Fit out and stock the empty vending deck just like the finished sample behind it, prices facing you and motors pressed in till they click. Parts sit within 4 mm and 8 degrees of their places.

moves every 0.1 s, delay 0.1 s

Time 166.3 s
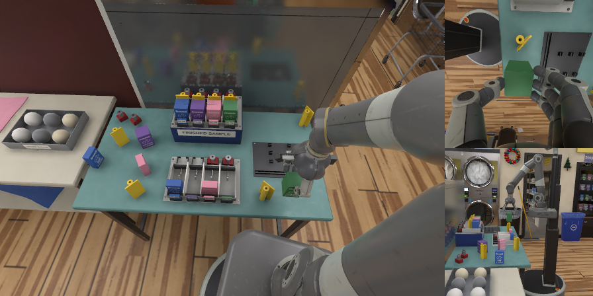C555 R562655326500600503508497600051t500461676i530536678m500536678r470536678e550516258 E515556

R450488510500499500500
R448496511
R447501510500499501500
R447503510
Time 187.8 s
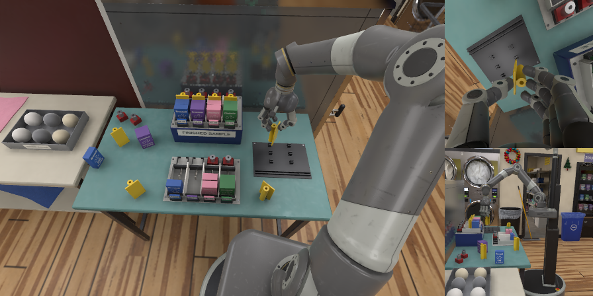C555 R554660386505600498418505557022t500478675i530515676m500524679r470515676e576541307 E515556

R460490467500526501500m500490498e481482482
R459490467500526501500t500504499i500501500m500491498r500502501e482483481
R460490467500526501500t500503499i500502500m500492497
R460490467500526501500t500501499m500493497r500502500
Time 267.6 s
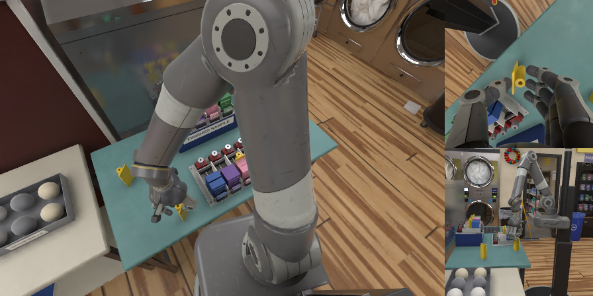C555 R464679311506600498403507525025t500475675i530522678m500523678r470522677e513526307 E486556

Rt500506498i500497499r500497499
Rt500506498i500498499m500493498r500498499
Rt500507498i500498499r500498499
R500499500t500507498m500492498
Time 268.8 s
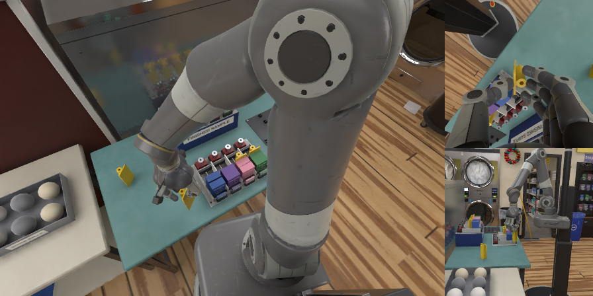C555 R471661320505600498408506538022t500479675i530515676m500525679r470515676e524519291 E486556

R530472533500516500500t500505499i500501501r500501501
R532477535500518500500m500490497
R532485537500519500500t500504499i500501501m500489497r500502501
R533491537500518500500m500490497
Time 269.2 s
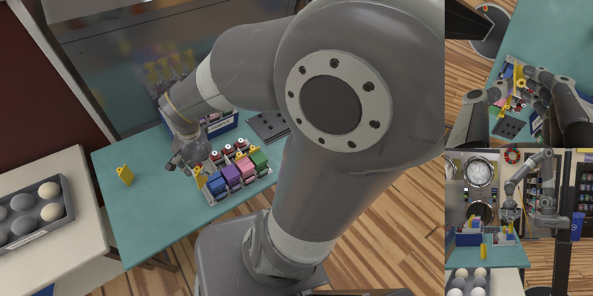C555 R485650335503600497421504561023t500478675i530516677m500525679r470516677e527516277 E486556

R532495536500518500500t500503499i500501500
R531497535501517499500m500491497
R527499531501515499500t500502500i500502501m500491498r500501501
R522503525501512500500
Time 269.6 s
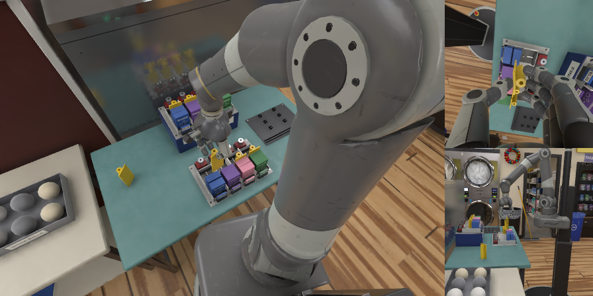C555 R498648350502600497440504580023t500477675i530516677m500524679r470516677e530517282 E486556

R515508517501508500500t500503499i500501500m500490497
R509514510501505499500m500493498
R504523504t500503499i500501500r500501500
R500530500m500494498e508507526
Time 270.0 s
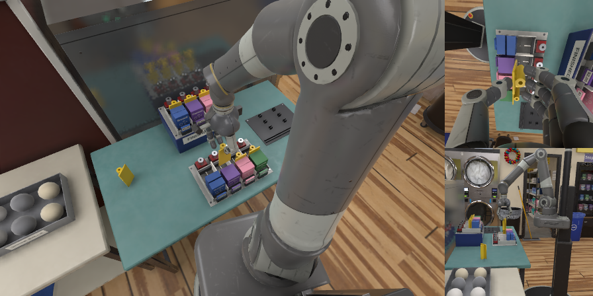C555 R504653357501600497449503586024t500476676i530517677m500523679r470517678e533518290 E486556

R499532500
R500529500
R500522499m500493498
R500515499
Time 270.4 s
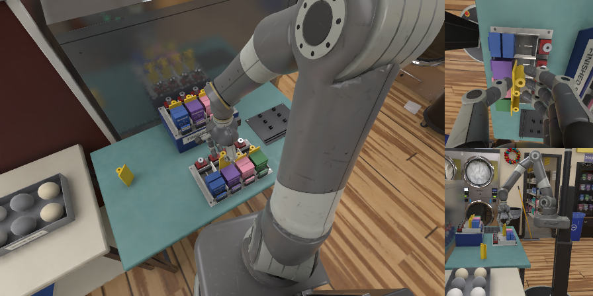C556 R504665357502600497449504586024t500476676i530518677m500523679r470518678e536522302 E486556

R500508500t500504499
R500504500
hold
hold
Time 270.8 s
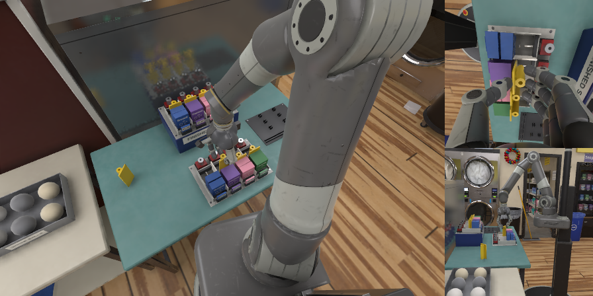C555 R504670357502600497449503586024t500476676i530518677m500523679r470518678e536524306 E486556

hold
R502500498501501500500
R504501496501501501500
R504501495
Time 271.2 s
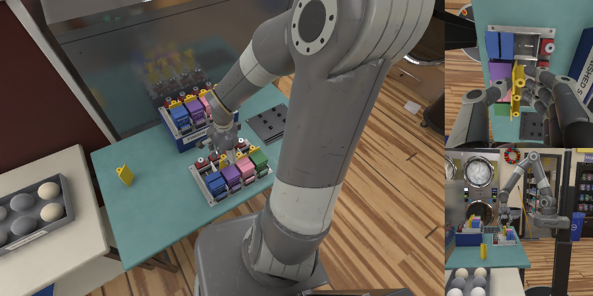C555 R505670356502600498450502586024t500476676i530518677m500523679r470518678e536523306 E486556

R503501497
hold
R500501500
R500502500
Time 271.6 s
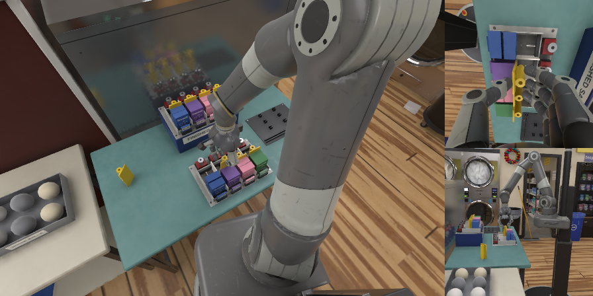C555 R506670355501600498450502586024t500476676i530518677m500523679r470518678e536523305 E486556

R500503500
R500504500
R500505500
R500508500
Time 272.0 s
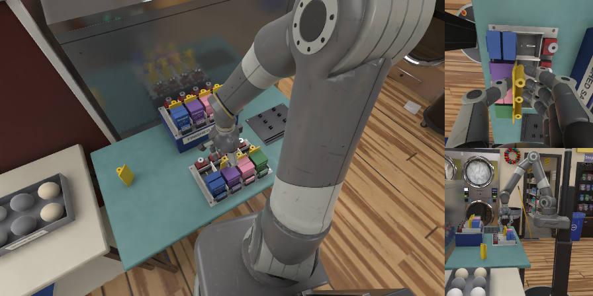C555 R505672355501600498450502586024t500476676i530518677m500523679r470518678e536523306 E486556

R500511500
R499511500
R500509500
R500505499
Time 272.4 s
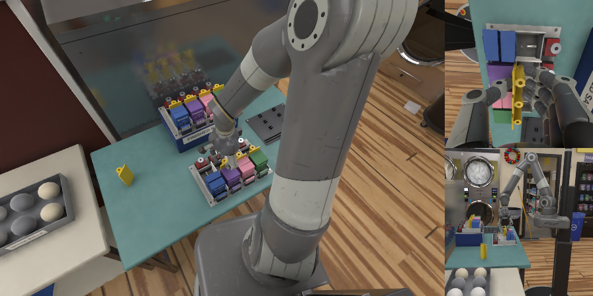C555 R505676355501600498450502586024t500476676i530518677m500523679r470518678e536525310 E486556

R500503499
R500501500
hold
hold
